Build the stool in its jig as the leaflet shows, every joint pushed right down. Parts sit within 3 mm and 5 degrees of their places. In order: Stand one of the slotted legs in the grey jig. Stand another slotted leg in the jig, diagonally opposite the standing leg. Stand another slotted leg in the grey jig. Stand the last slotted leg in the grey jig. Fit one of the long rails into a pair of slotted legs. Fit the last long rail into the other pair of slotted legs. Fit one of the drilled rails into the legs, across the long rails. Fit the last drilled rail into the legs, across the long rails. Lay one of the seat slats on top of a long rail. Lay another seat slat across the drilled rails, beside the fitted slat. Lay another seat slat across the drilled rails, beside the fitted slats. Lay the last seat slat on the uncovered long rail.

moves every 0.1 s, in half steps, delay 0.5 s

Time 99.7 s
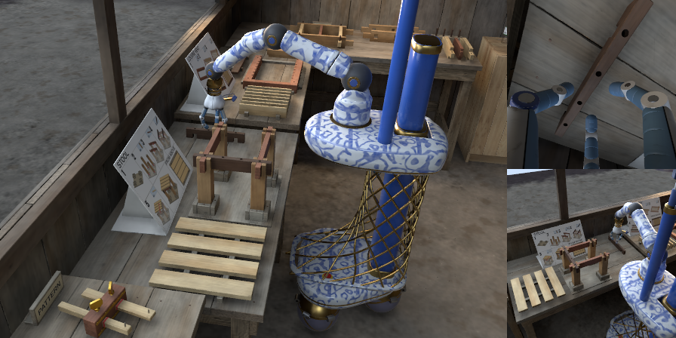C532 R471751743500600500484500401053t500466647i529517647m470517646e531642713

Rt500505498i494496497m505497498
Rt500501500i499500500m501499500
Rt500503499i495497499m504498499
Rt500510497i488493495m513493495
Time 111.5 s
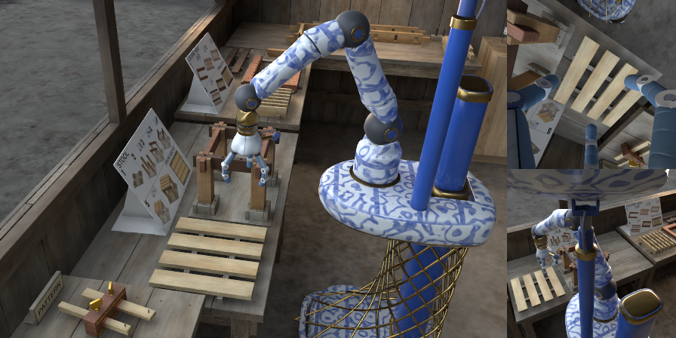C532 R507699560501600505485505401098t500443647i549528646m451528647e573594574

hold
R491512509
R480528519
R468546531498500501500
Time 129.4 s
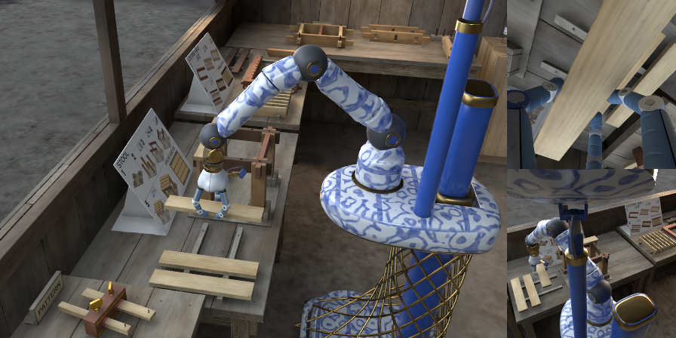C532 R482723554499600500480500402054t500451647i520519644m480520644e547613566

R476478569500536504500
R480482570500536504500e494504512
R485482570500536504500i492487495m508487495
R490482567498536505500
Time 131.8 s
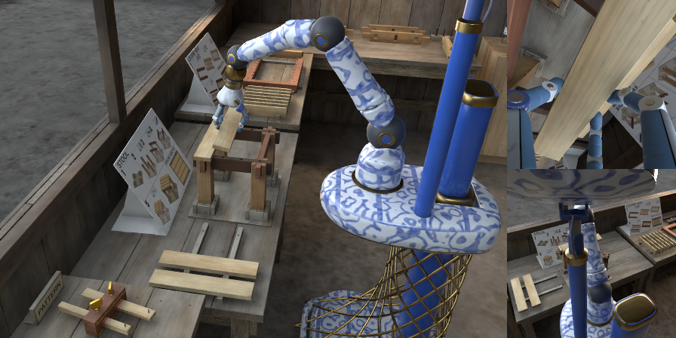C532 R488698635483599503403483515053t500451647i519519644m481519644e560603591

R504504498499500498500
R505508496
R503510496499500498500
R502510499
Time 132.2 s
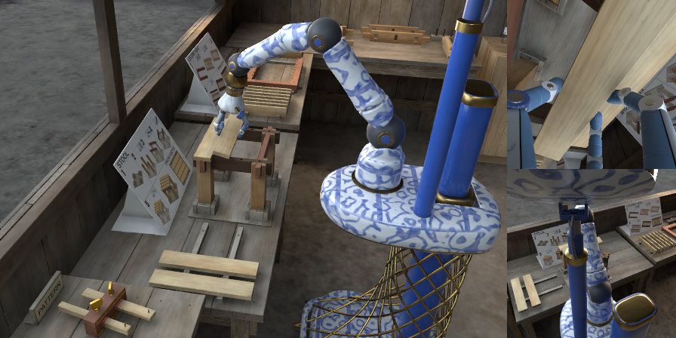C532 R489702636483599503403483516053t500451647i519519644m481519644e558604592

R500508500
R500508500
R502506499
R502504499
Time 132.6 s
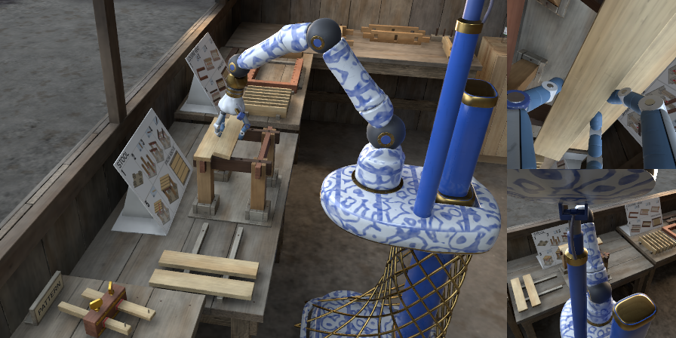C532 R489704635484599503403484516053t500451647i519519644m481519644e558604592

R500502500
hold
hold
hold
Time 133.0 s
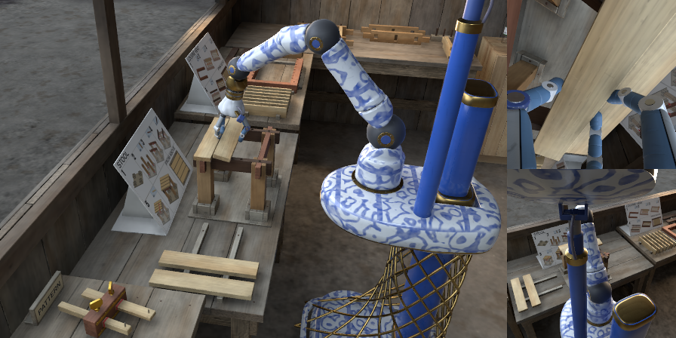C532 R489706635484599502403484516053t500451647i519519644m481519644e557605593

hold
R503500501
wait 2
Rt500517497i493492497m507492497
Rt500506499i498497499m502497499
R500498500t500499500i501500500m499500500
Rt500498500i502500500m498500500
R502496499t500498500i503500500m498500500
Rt500498500i503500500m497500500
R500498500t500495500i508502501m491502501
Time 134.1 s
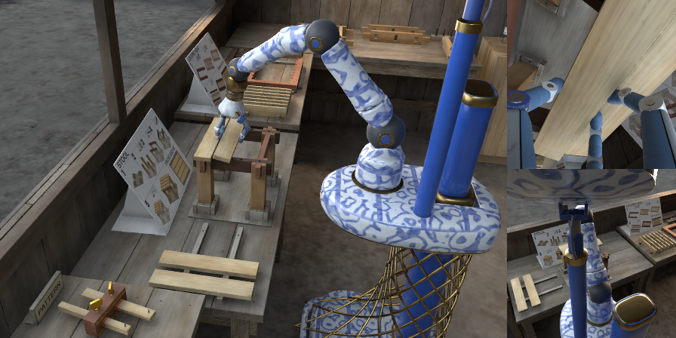C532 R489707635484599502403484516053t500452647i519520643m481520643e557605593

Rt500490500i523509502m477509502
Ri526508502m474508502
Rt500496500i518506502m482506502
R500500500t500501500i513502501m488501501
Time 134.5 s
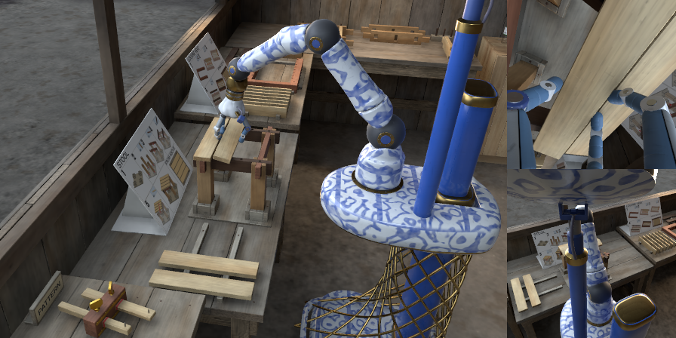C532 R490706635484599502403484516058t500449647i521521644m479521644e557605593

R502486499t500503500i508500500m497499500
R506472499498500496500t500504500e506494488
R521476497499500489500t500505500i500499500m501499500
R533490495498500481500i497499500
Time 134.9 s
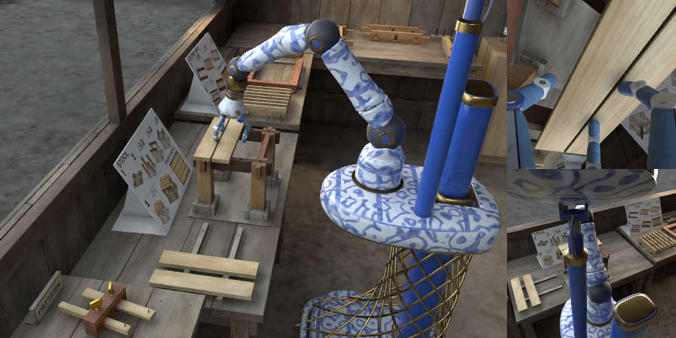C532 R490706635484599502403484516092t500439647i542528646m458528646e557605593

R536504496498500481500
R532514498498500483500i497499500
R519518498499500489500
R506518499
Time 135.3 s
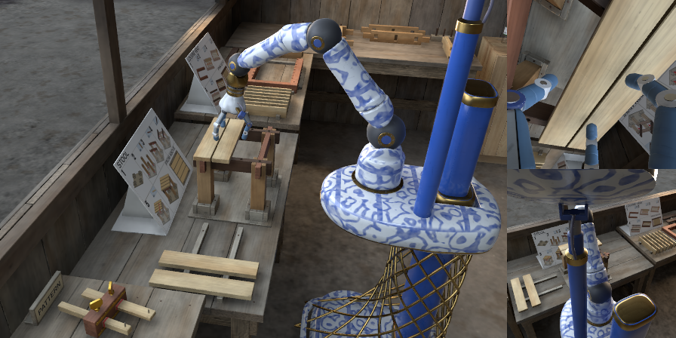C532 R491702635486599502402486516098t500443647i551529646m452528646e558604592

R500512500
hold
hold
R500488500t500498500i502502501m498501500
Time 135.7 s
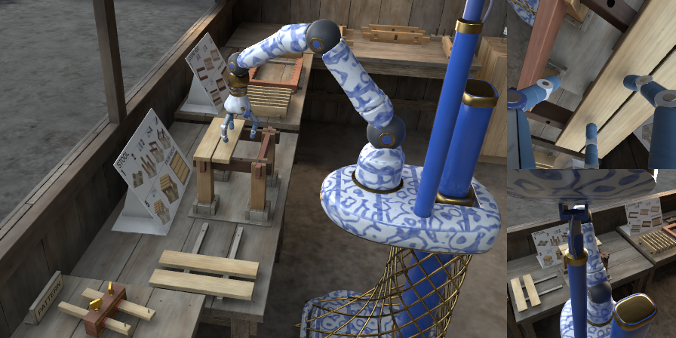C532 R498704634499600500401499516094t500445647i548527646m452527647e557604590

R501464497
R497432490499496498500t500498500
R496412482499492498500
R492420466500486500500
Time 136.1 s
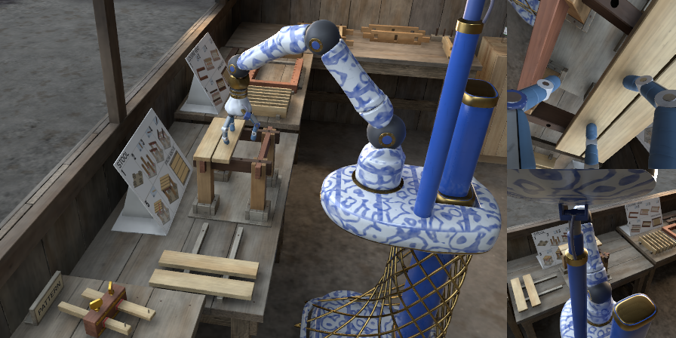C532 R499705634499600500401499516094t500446647i548527646m452527647e556605591

R491440449500478500500i500499500
R488468435500472500500
R486494425499468498500
R488516419499464498500
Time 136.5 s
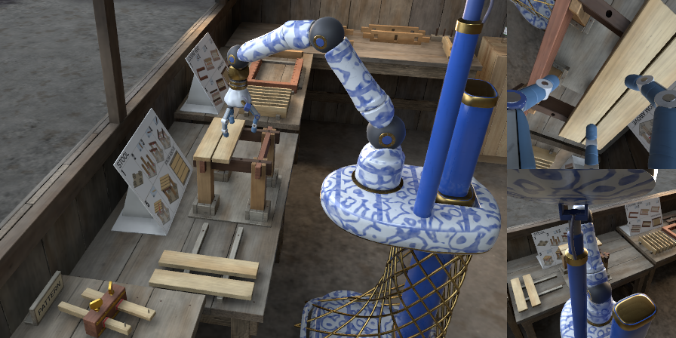C532 R498694632500600500401500514098t500444647i549529647m451528647e559603589

R486530416500464500500
R485540414500464500500
R486544416500464500500
R486546416498462501500
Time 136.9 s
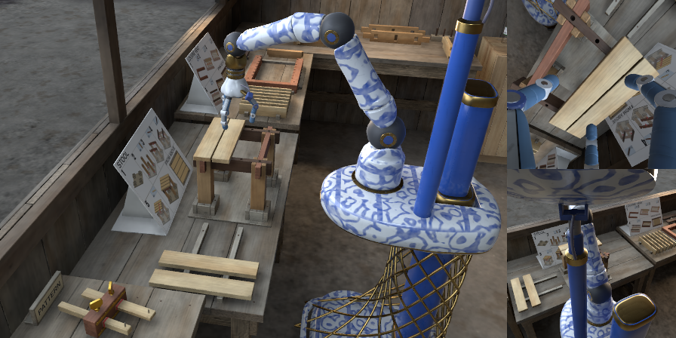C532 R496684620499600500400499496098t500443647i550528647m451528647e565598585

R486546416498462501500
R486546416500464500500
R486544416500464500500
R486544416500464500500
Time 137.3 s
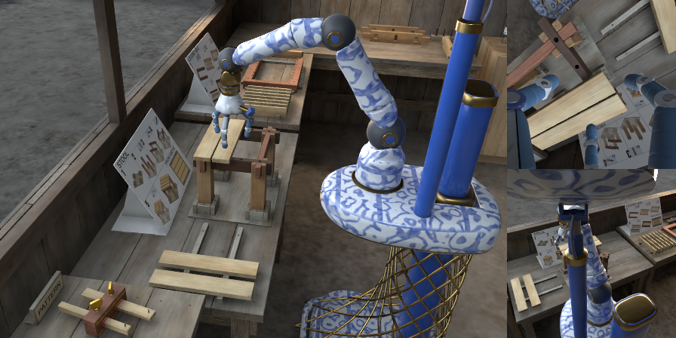C532 R493691602500600501405500468098t500443647i550528647m451528647e565598580

R486546416498464501500
R485546414498464501500e473524467
R486546416500464500500
R486546416500464500500
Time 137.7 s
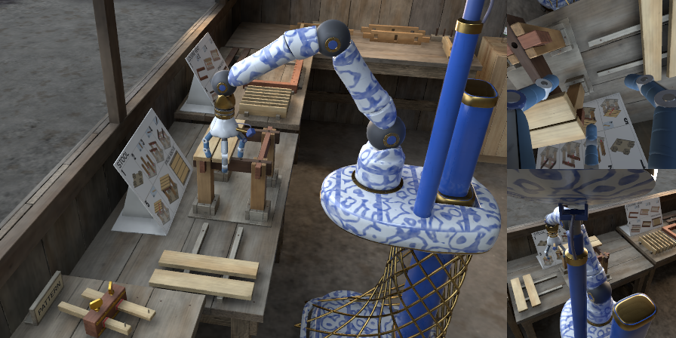C532 R489701583500600501418500443098t500443647i550528647m451528647e561600575

R486548416498464501500
R487554418498464501500
R487562418498464501500
R487572424500466500500
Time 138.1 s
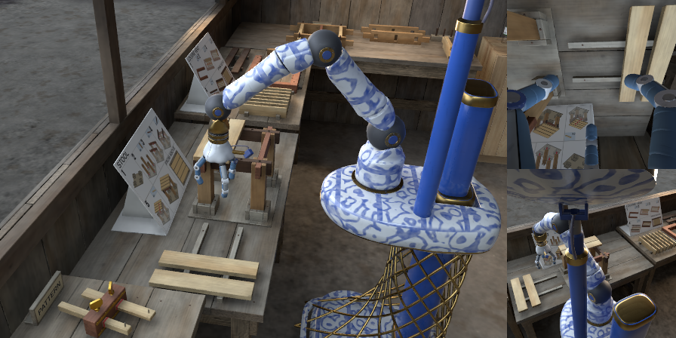C532 R485711564500600500437500422098t500443647i550528647m451528647e555605569

R490580434501470502500
R493588450499478503500
R494590465498486501500
R496572482498492501500
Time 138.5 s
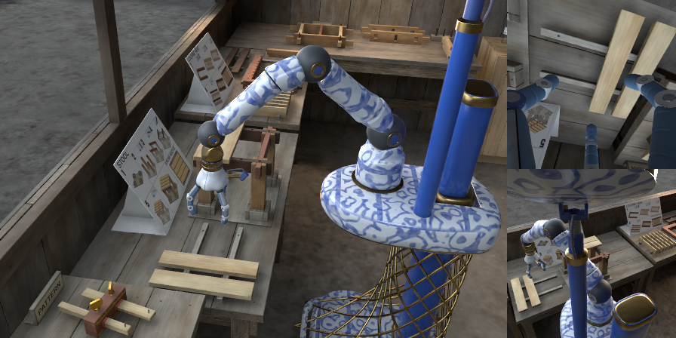C532 R482723545501600500462500408098t500443647i550528647m451528647e548614562

R498550492
R501524497
hold
R501500502
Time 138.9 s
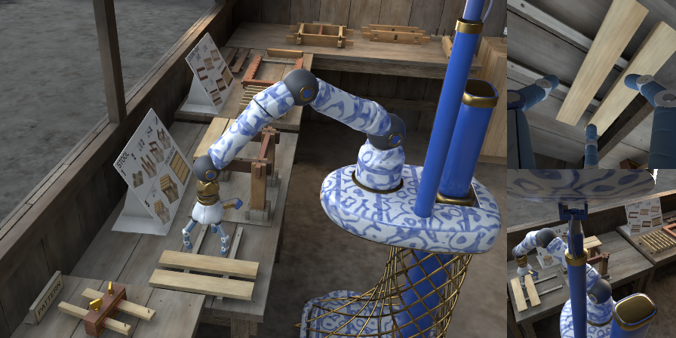C532 R480742532501600500481501402098t500443647i550528647m451528647e540627554

hold
R500500500500498500500
R500498500
R500504500t500501500i498499500m502499500
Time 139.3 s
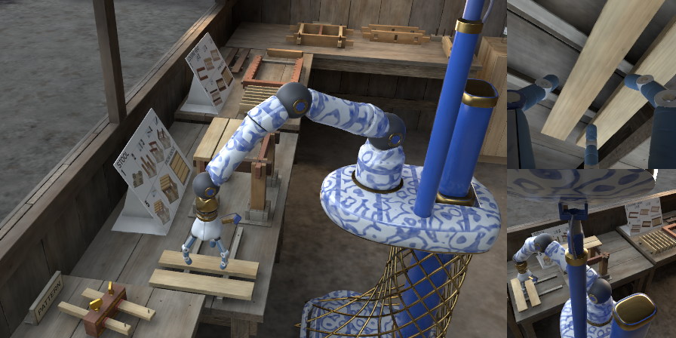C532 R479751530500600500483500401098t500443647i550528647m451528647e536635552

R499516503t500506500i492496500m508495500
R499526503t500501500i498499500m502499500
R501536502t500506500i493496500m508496500
R501534502t500499500i499500500m500501500
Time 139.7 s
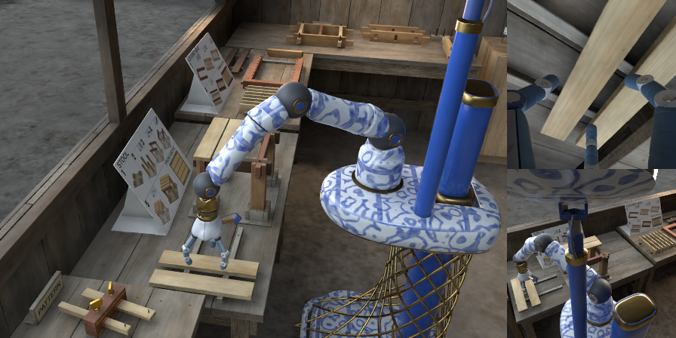C532 R479751530500600500484500401098t500443647i550528647m451528647e536635552

R500528500i497498500m503498500
R500516500t500500499i501501500m498501500
Rt500501500
hold
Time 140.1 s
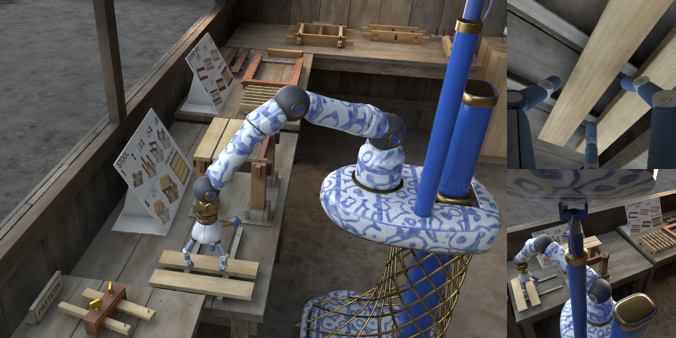C532 R479755530500600500484500401089t500446647i545526647m455526647e535638552

R500500500t500503501i498499500m503498500
Rt500508500i492495500m508495500
Rt500512500i490494500m510494500
Rt500512500i490494500m510494500
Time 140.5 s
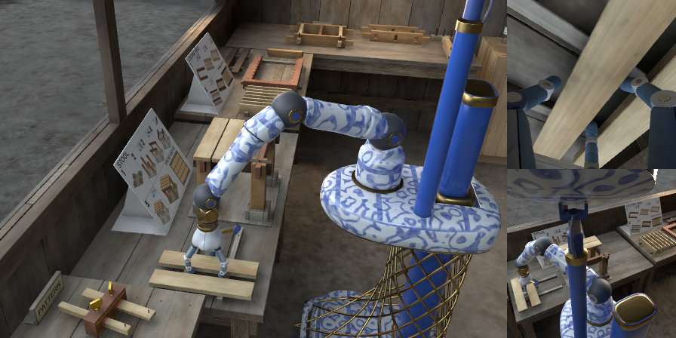C532 R479761530500600500484500401086t500447646i543525647m457525647e533642551

Rt500499500i490493500m498500500
Rt500507498i494494498m506494498
Rt500515497i488489496m515489496
Rt500523495i483486493m522485493
Ri485486494m517486494
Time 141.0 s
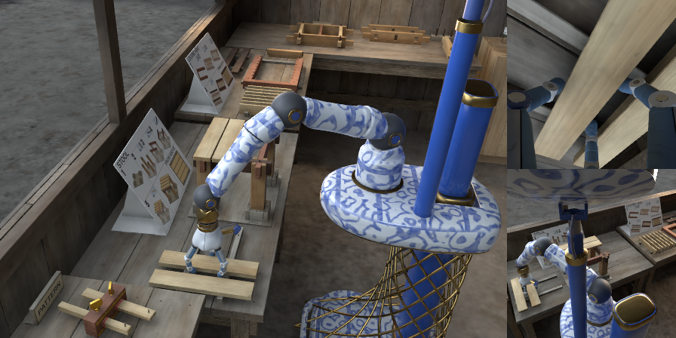C532 R479761530500600500484500401076t500452647i539523647m461523647e533642551

Rt500526494i487485495m512485495
Rt500524495i492485496m507484496
Ri493484496m506483496
Ri494483496m505482496
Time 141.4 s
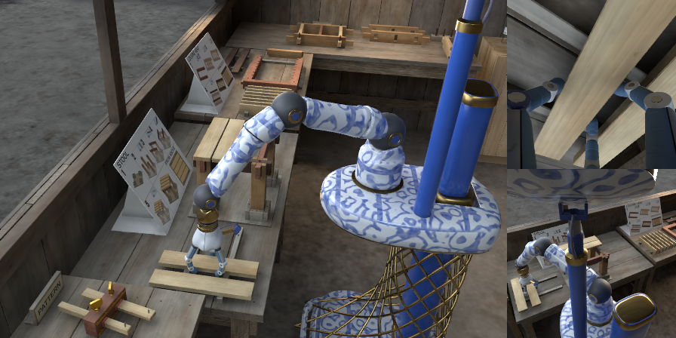C532 R479761530500600500484500401068t500452647i532522647m466522646e533642551

R500496500
R500480500t500524495i487487494m513487494
R500458500
R500428500
R500404500i491486496m509487496e530438503
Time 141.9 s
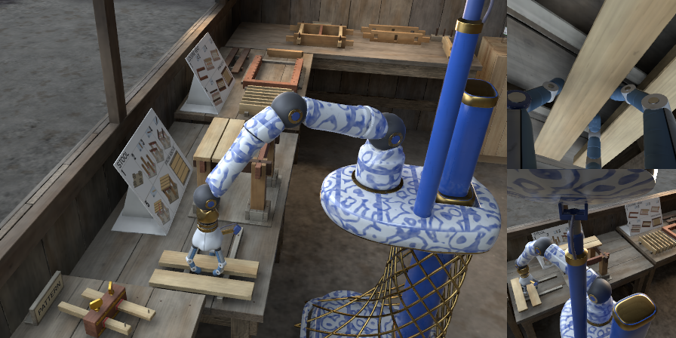C532 R479761530500600500484500401059t500452647i526520645m475520645e533642551

R501396502
R501394502500502500500i494486496m507486496
R502392513500506500500
R504394522502510499500
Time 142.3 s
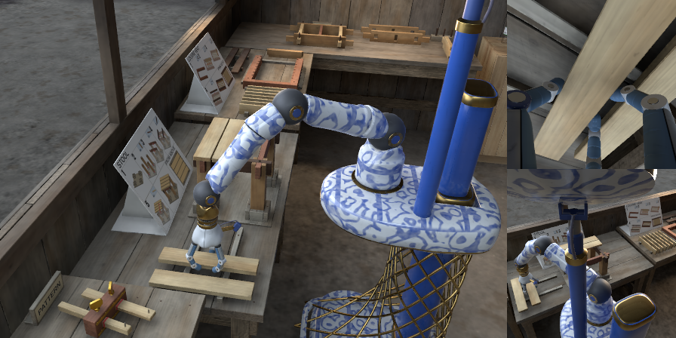C532 R479756530500600500484500401057t500452647i523521644m477520644e535639552

R509400538501516502500i494485496m506485496
R512408552501522502500
R514424566501528502500
R517442576499534503500i495484496m506484496
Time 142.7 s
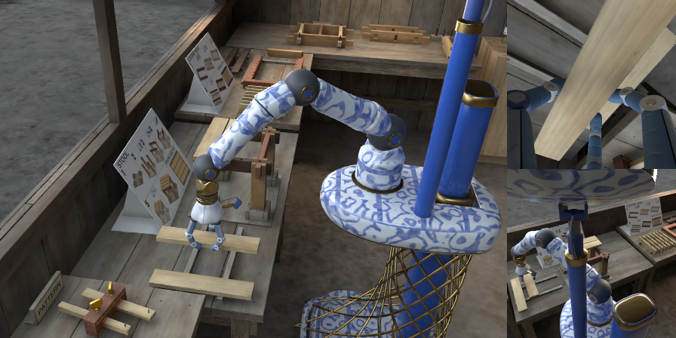C532 R479734531499600500483499401055t500452647i521520644m478520644e542625554

R518458583499536503500
R520468582499536503500
R518476583502536504500i491488495m509488495
R518480583500536504500
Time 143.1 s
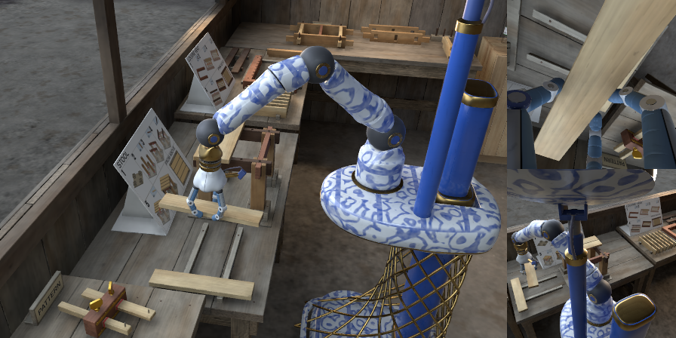C532 R481712539498600500472499404055t500452647i521520644m478520644e551612559

R520482583499536503500
R520482583499536503500
R518480583499536503500
R518480583497536504500i493487496m507486496
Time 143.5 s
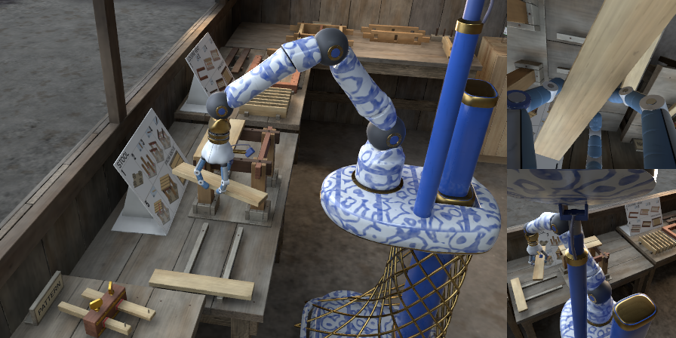C532 R486702556495600500447497415055t500452647i522520644m478520644e560602567

R520482582497536504500
R520482583498536505500
R520480582498536505500
R520482582497536504500
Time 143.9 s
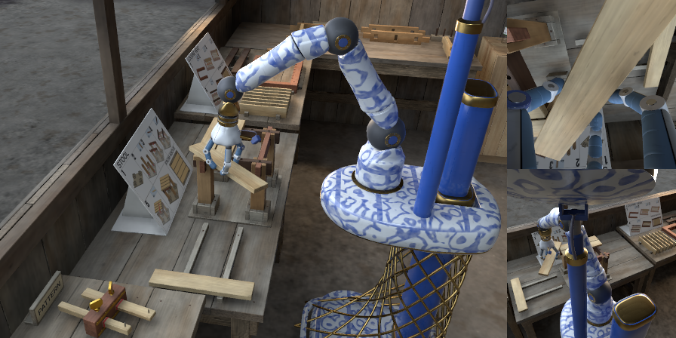C532 R490699574492600501426495433055t500452647i521520644m479520644e566597572

R519482584497536504500
R520482583497534504500
R520486582495534504500
R520492582495536504500
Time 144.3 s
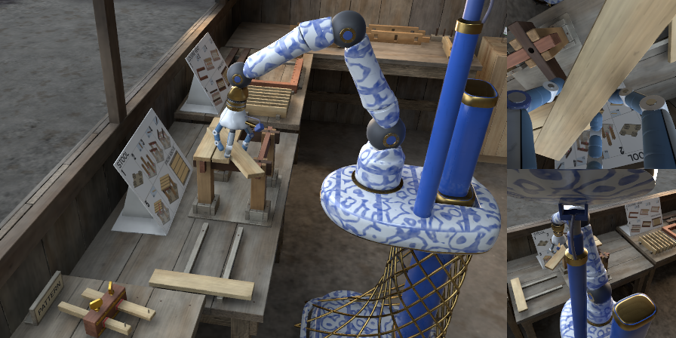C532 R494695593489599501410490457055t500452647i521520644m479520644e572594578

R518506578497534504500e491504513
R517518572497532504500e484508512
R513538554497524504500
R509552536499514503500
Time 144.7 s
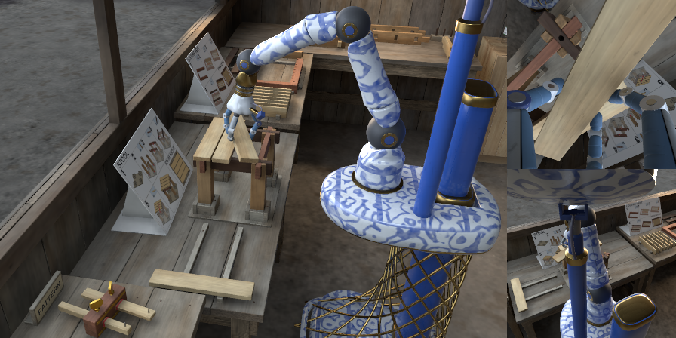C532 R499691611486599502402487483055t500452647i521520644m479520644e575593582

R504548518500508500500
R502534504
R502516499
hold
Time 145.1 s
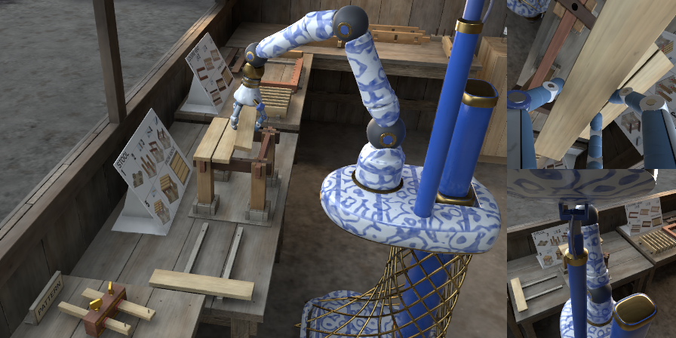C532 R503692628483599502402483510055t500452647i521520644m479520644e573594586

hold
hold
R503504496
R505508496
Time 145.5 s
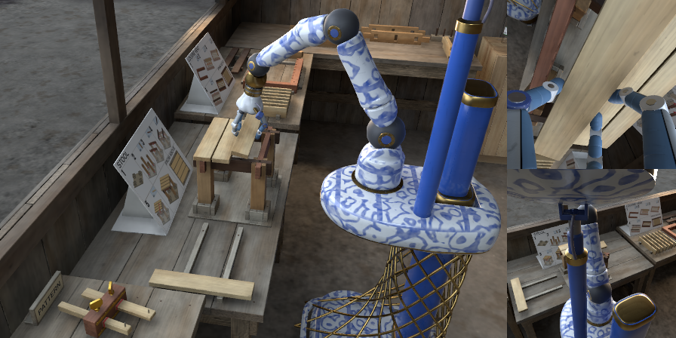C532 R504702633483598503403483517055t500452647i521520644m479520644e568597589

R503510496501498497500
R502510499
R500508500500500500500
R500508500
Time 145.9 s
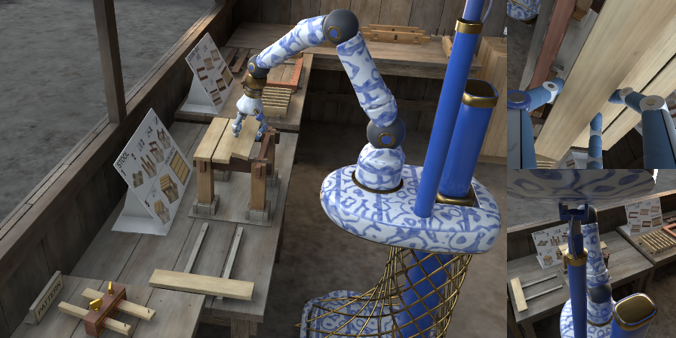C532 R504703633483598503403483517055t500452647i521520644m479520644e568597589

R500506500
R500504500
R502502499
hold
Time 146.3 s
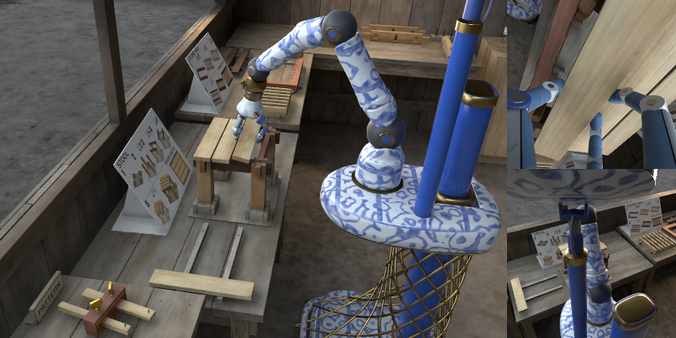C532 R505705632484599503403483516055t500452647i521520644m479520644e567597589

Ri493487496m508487496
R500500500
Rt500518497i493492497m507492497
Rt500506499i498497499m502497499
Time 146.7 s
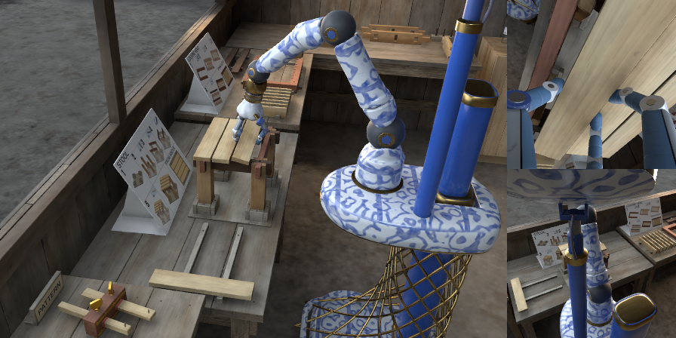C532 R505707632483599503403483516055t500452647i521520644m479520644e567598589

R500498500t500499500i501500500m499500500
Rt500498500i502500500m498500500
R500496500t500498500i502500500m497500500
Rt500498500i503501500m497501500
Rt500495500i508502501m492502501
R500498500t500490500i522508502m478508502
R500498500i522506502m478506502
Rt500496499i517503501m484503501
